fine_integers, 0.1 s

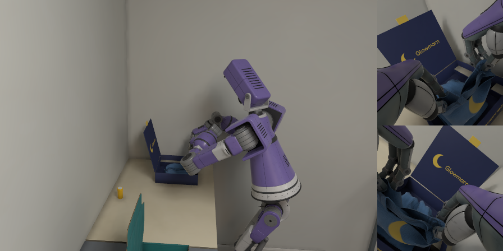R 469 -222 200, 10 5 -99, 87 49 11, 0, tips 17 42 122, 21 56 125, 4 57 125, -13 53 121. L 418 -109 204, 14 -21 -97, -99 -7 -12, 0, tips 16 -43 122, 21 -57 125, 4 -57 124, -12 -54 122. Base. Camera -333 1593 1008, 41 -85 -32, -90 -44 4
46880,-22155,20038,15540,26589,1508,0,1678,4227,12241,2130,5644,12476,449,5731,12503,-1256,5312,12134,41827,-10885,20405,22217,-20993,3792,0,1586,-4276,12208,2112,-5738,12455,411,-5709,12412,-1246,-5355,12155,0,0,0

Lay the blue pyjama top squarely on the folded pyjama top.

46849,-22060,19838,15538,26587,1510,0,1642,4965,11965,2083,5034,12260,462,5437,12373,-1257,5305,12136,41782,-10794,20204,22178,-20934,3720,0,1633,-4855,11979,2070,-5146,12249,422,-5520,12328,-1247,-5393,12157,-14,24,0
